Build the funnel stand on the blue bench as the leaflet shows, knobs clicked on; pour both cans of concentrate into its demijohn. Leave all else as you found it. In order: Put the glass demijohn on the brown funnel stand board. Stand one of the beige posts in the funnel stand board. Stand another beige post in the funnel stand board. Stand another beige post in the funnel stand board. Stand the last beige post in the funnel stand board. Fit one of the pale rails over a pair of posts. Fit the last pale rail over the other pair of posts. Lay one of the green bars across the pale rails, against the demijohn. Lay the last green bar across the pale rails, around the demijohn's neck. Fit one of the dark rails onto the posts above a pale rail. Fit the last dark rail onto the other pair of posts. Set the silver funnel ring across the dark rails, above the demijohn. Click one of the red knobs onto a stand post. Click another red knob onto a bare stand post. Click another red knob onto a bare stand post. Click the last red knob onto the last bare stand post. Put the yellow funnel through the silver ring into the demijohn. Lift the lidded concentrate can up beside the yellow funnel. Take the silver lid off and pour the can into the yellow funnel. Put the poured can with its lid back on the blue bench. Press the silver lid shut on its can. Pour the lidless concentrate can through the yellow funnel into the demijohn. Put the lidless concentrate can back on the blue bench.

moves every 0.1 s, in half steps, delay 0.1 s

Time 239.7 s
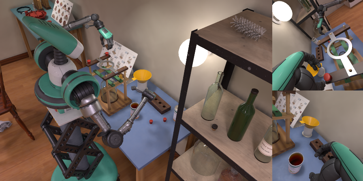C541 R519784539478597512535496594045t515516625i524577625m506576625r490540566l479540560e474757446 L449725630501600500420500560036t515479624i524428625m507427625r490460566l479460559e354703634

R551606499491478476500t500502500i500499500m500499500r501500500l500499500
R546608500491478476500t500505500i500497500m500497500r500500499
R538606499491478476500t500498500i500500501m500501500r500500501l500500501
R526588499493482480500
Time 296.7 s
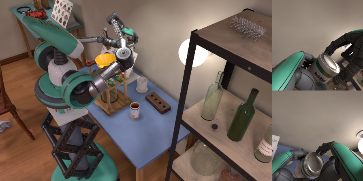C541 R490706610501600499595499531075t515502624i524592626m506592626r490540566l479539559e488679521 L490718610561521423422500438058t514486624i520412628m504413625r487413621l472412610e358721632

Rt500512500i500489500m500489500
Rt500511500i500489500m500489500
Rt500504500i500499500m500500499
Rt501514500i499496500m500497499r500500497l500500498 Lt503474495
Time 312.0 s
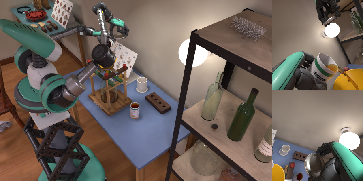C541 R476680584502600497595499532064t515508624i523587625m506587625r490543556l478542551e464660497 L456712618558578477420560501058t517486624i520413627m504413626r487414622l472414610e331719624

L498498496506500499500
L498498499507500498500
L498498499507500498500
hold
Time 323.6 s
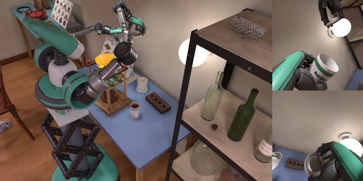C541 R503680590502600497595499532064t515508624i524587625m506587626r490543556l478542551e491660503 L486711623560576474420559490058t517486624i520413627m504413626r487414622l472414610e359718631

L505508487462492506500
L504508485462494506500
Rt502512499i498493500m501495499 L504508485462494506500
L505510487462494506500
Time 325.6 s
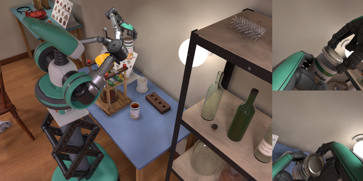C541 R490702612503600492595500532064t515508624i523587625m506587625r490543556l478542551e480670524 L490718610561521423421500438058t517486624i520413627m504413626r487414622l472414610e358725629

R497500500
hold
R500500500
hold
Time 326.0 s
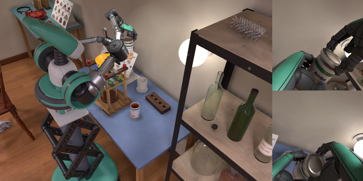C541 R489702612503600492595500531064t515508624i523587625m506587625r490543556l478542551e480670524 L490718611561521423421500438058t517486624i520413627m504413626r487414622l472414610e358725629

hold
hold
hold
hold
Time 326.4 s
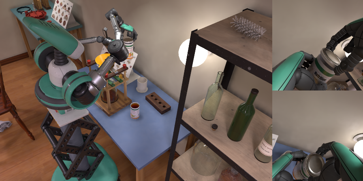C541 R489702612503600492595500531064t515508624i523587625m506587625r490543556l478542551e480670524 L490718611561521423421500438058t517486624i520413627m504413626r487414622l472414610e358725629

hold
hold
hold
hold
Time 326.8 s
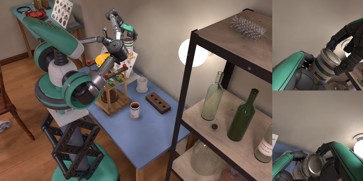C541 R489702612503600492595500531064t515508624i523587625m506587625r490543556l478542551e480670524 L490718611561521423421500438058t517486624i520413627m504413626r487414622l472414610e358725629

R503500500498500506500
R506502499497500513500
R510504500496502518500
R510504500495502516500
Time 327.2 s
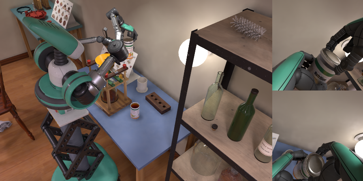C541 R490703612496599490595507531064t515508624i523587625m506587625r490543556l478542551e480671525 L490718611561521423421500438058t517486624i520413627m504413626r487414622l472414610e358725629

R507504501496500512500
R503506500497500508500
R501506498t501512499i500494500m500495500e498498499
R498506499
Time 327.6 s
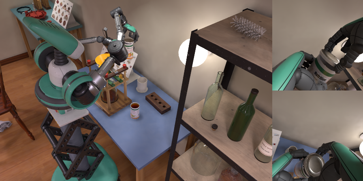C541 R491704612489599487594514530064t515508624i523587625m506587625r490543556l478542551e479672526 L490718611561521423421500438058t517486624i520413627m504413626r487414622l472414610e358725629

R498504499
R497504498
R497504498
R495502496501500498500
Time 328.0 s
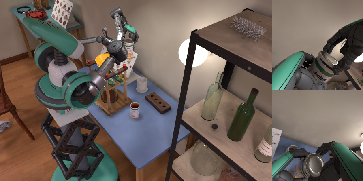C541 R490705611489599488594514530064t515508624i524588625m506587626r490543556l478542551e479672526 L490718611561521423421500438058t517486624i520413627m504413626r487414622l472414610e358725629

R497502498502500494500
R497502498503500492500
R497502498503498490500
R498502499503498490500
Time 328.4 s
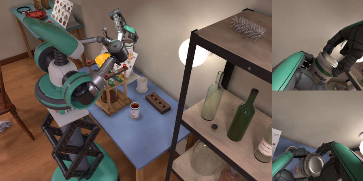C541 R490706611493599489595510530064t515508624i524588625m506587626r490543556l478542551e481671524 L490718611561521423421500438058t517486624i520412627m504413626r487414622l472414610e358725629

R498502499503500490500
R498500499503500492500 L500498500
R498500499502500494500
hold
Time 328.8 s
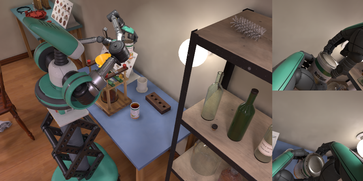C541 R490706611500600492595502531064t515508624i524588625m506587626r490543556l478542551e481671523 L490718611561521423421500438058t517486624i520412627m504413626r487414622l472414610e358725629

hold
hold
hold
R500500500
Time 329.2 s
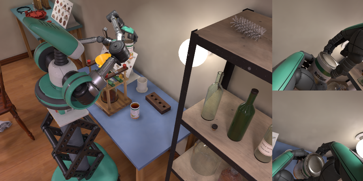C541 R490706611501600492595502531064t515508624i524588625m506587626r490543556l478542551e481671523 L490718611561521423421500438058t517486624i520412627m504413626r487414622l472414610e358725629

hold
hold
R500502500
hold
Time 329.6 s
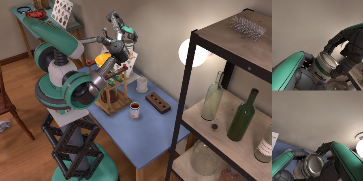C541 R490706611501600491595502531064t515508624i524588625m506587626r490543556l478542551e481671524 L490718611561521423421500438058t517486624i520412627m504413626r487414622l472414610e358725629

R500500500
hold
Rt502512500
hold
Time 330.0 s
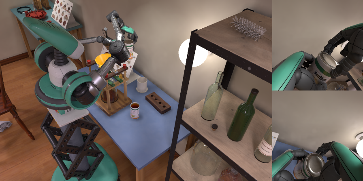C541 R490706611501600491595502531064t515508624i524588625m506587626r490543556l478542551e481671524 L490718611561521423421500438058t517486624i520412627m504413626r487414622l472414610e358725629

hold
hold
hold
hold
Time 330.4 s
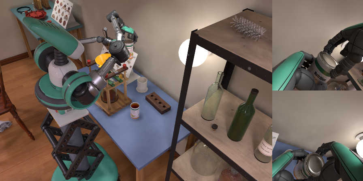C541 R490706611501600491595502531064t516508624i524588625m506587626r490543556l478542551e481671524 L490718611561521423421500438058t517486624i520412627m504413626r487414622l472414610e358725629

Rt501507500i500496500m500497500
R500498500t500501500i500499500m500499500
Rt500499500i500501500m500501500
Rt500499500i500502500m500502500
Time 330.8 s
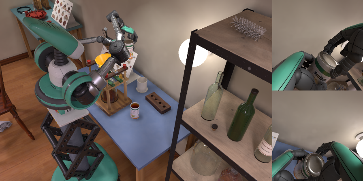C541 R490706611501600491595502531066t516507624i524588625m506587626r490543556l478542551e481671524 L490718611561521423421500438058t517486624i520412627m504413626r487414622l472414610e358725629

Rt500498500i500502500m500503500
Rt500498500i500503500m500503500
Rt500494500i500505500m500505500r500498502l500499502
Ri500503500r500499504
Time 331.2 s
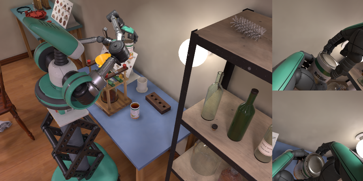C541 R490706611501600491595502531071t516504624i524591625m506591626r490543556l478542551e481671524 L490718611561521423421500438058t517486624i520412627m504413626r487414622l472414610e358725629

R501506498r500497505l501498505
R500514497t499504500i500496500m500497499r500499508l501498507
R500518497t499511500i500491500m500491499
R500516497t500513500i500487500m500488500
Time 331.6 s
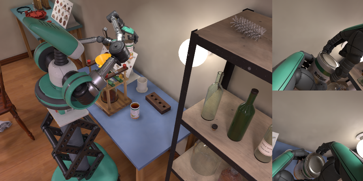C541 R490708611501600492595502531069t515505624i524589625m506590625r490540565l479539558e482672523 L490718611561521423421500438058t517486624i520412627m504413626r487414622l472414610e358725629

R501510498t500512500i500487500m500488500
Rt500503500i499498500m500499500
Rt501515499i499495500m500497499r500500498l500500498
Rt502527496i499490499m500492498r500500497
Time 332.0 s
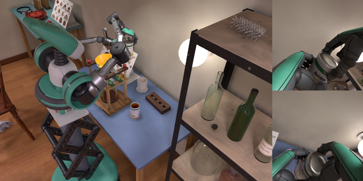C541 R490709611501600492595502531060t515508624i524584625m506583625r490540566l479539559e483672523 L490718611561521423421500438058t517486624i520412627m504413626r487414622l472414610e358725629

Rt502529496i499487499m500489498r500500497l501500497
Rt502530494i499483498m500486497r500500497
Rr500500497l501501498
Rt502530494r500500497l501501498
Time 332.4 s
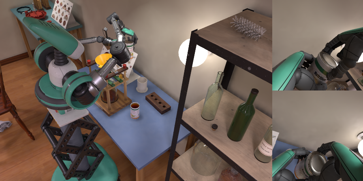C541 R490709611501600491595502531057t515511624i524584625m506583625r490540561l479540556e483672523 L490718611561521423421500438058t517486624i520412627m504413626r487414622l472414610e358725629

Rr500500497l500500498
Rl500500498
Rr500501497l500500498
Lt500486498i500504500m500509499r500502500l500501500
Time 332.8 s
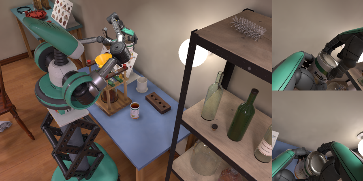C541 R490709611501600491595502531057t515511624i525584625m506583625r490541558l479540553e483672523 L490718611561521423422500438058t517485624i520412627m504413626r487414622l472414610e358725629

Rl500501498 Lt500501500i500501500m500501500r500501500l499500500
Li500499500m500499500r500499500l500499500
Rr499501499 Lt500501500i500498500m500498500r500498500l500497500
R500500500 Lt500501500i500498501m500498500r500497500l501497500
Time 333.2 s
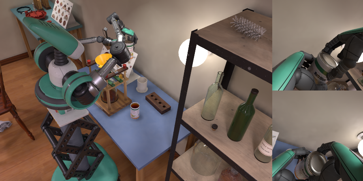C541 R490709611501600491595502531057t514511624i525584625m506583625r490542556l478541551e483672523 L490718611561521423421500438062t517488624i520410627m503411626r487413622l472412610e358725629

Lt500502500i500500501m500498500r500497500l500497499
Lt499512500i500493499m501493500r500492500l500493497
Lt499515500i501487497m501493500r501492500
Lt498511500i501486496m500496500
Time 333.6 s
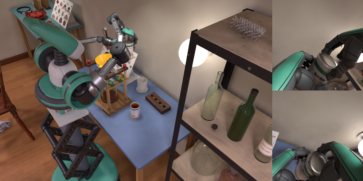C541 R490709611501600491595502531057t514511624i525584625m506583625r490542556l478541551e483672523 L490718611561521423421500438080t517498625i520402626m504405626r487405622l473409608e358725629

Li501492498l499494498
Rt504530494i498483498r500501500l500501500
Li500501501
Li500502501
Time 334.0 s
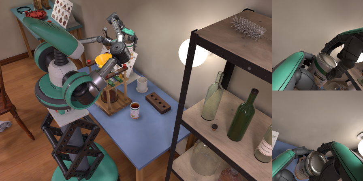C541 R490709611501600491595502531057t515511624i525584625m506583625r490543556l478542551e483672523 L490718611561521423421500438088t515503625i521395625m504404626r488403622l472404607e358725629

Li500503501
Li500503501
Li500504501
Li500503500
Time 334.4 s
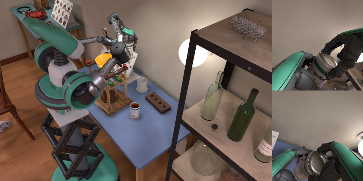C541 R490709611501600491595502531057t515511624i525584625m506583625r490543556l478542551e483672523 L490718611561521423421500438087t515503625i521398626m504404626r488403622l472404607e358725629

Li500503500
Li500503500
Li500502500
L499498502
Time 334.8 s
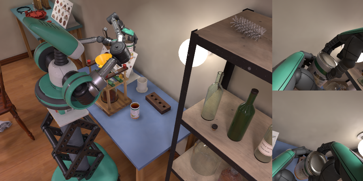C541 R490709611501600492595502531057t515511624i525584625m506583625r490543556l478542551e483672523 L490718611561521423421500438084t515503625i521403626m504404626r488403622l472404607e358725629

L489494514
R501500498 L475492532
R509508492 L462488549
R521520483 L454484558
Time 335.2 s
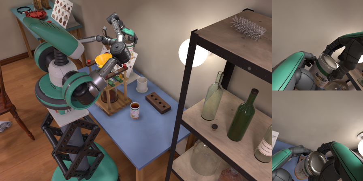C541 R490709611501600492595502531057t515511624i525584625m506583625r490543556l478542551e483672523 L487717615561521423422500438084t515503625i521403626m504404626r488403622l472404607e354725628

R539532472502500501500e537508468 L445482567
R553542465e546514457 L441484573
R566552455503500500500e553516445 L438488576
R572562450503500500500 L438494576
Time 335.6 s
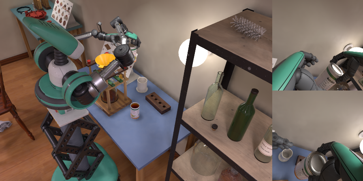C541 R500718604501600493595502531057t515511624i524584625m506583625r490543556l478542551e492675515 L474713631561521423422500438084t515503625i521403626m504404626r488403622l472404607e346722627

R577562446 L448500563
R577564446502500501500 L463504547
R577562446503500500500 L480502525
R579564445503500500500e536528434
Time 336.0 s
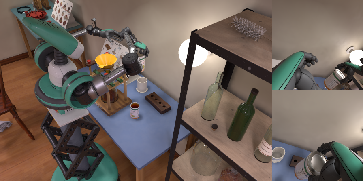C541 R514730595500600494595501531057t515511624i524584625m506583625r490543556l478542551e502681502 L466713641561521423422501438084t515503625i521403626m504404626r488403622l472404607e343721625

R577564444e530526439
R577562444502500501500e526528441 L501500498e502498501
R576564448503500502500e522532443 Le502496501
R578560449504500501500
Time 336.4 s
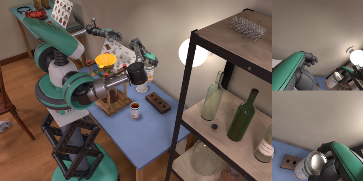C541 R530743584500600496595501532057t515511624i524584625m506583625r490543556l478542551e508687490 L465713641561521423421500438084t515503625i521403626m504404626r488403622l472404607e343721626

R576566445
R576564445503500500500
R577566446
R576566448503500500500e506526464
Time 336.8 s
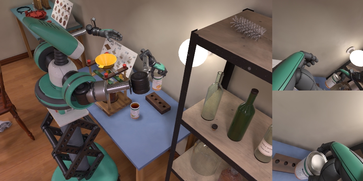C541 R547758572499600498595501532057t515511624i524584625m506583625r490543556l478542551e510694480 L465713641561521423421500438084t515503625i521403626m504404626r488403622l472404607e343721626

R575568447
R573566448504500498500
R571572449
R572572450504502498500
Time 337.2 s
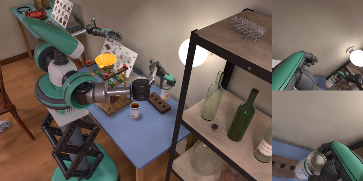C541 R560770563499600499595501532057t515511624i524584625m506583625r490543556l478542551e511701475 L465713641561521423421501438084t515503625i521403626m504404626r488403622l472404607e343721625

R571574451t502530494i498483498
R568576452503500500500e500536503
R562580457503500500500e497536510
R555584462e495542519
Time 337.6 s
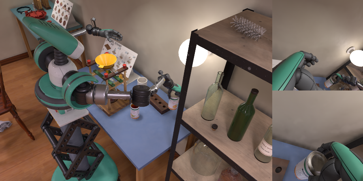C541 R576788552499600500595501532057t515511624i524584625m506583625r490543556l478542551e511708475 L465714641561521423421500438084t515503625i521403626m504404626r488403622l472404607e343721626

R542580472504502498500e493544525
R528576481
R515560491
R504546498
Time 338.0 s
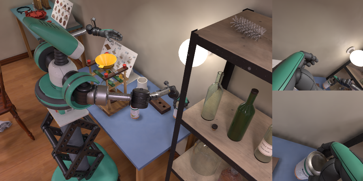C541 R582803547499600502595500531057t515511624i524584625m506583625r490543556l478542551e509717480 L465713641561521423421501438084t515503625i521403626m504404626r488403622l472404607e343721626

R500530503
R500520503
R500510500
R498508499
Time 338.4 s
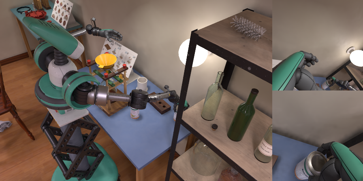C541 R583807547500600502595499531057t515511624i524584625m506583625r490543556l478542551e508720482 L465713641561521423421501438084t515503625i521403626m504404626r488403622l472404607e343721626

hold
hold
hold
hold
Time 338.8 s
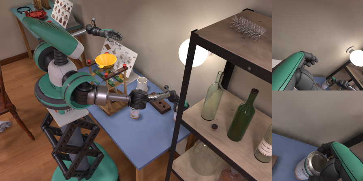C541 R583807547500600502595499531057t515511624i524584625m506583625r490543556l478542551e508720482 L465713641561521423421501438084t515503625i521403626m504404626r488403622l472404607e343721626

L504500501
hold
hold
hold
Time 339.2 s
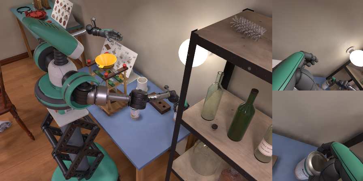C541 R583807547500600502595499531057t515511624i524584625m506583625r490543556l478542551e508720482 L465713641561521423421501438084t515503625i521403626m504404626r488403622l472404607e343721626

hold
hold
hold
Rt502526496i498486499m500489498
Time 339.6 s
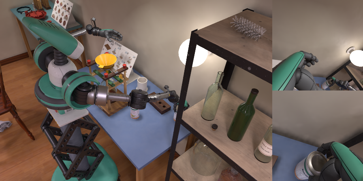C541 R583807547500600502595499531057t515511624i524584625m506583625r490543556l478542551e508720482 L465713641561521423421501438084t515503625i521403626m504404626r488403622l472404607e343721626

R500506500t501511499i499494500m500495499
Rt500499500i500501500m500501500
Rt500499500
Rt500499500i500502500m500502500
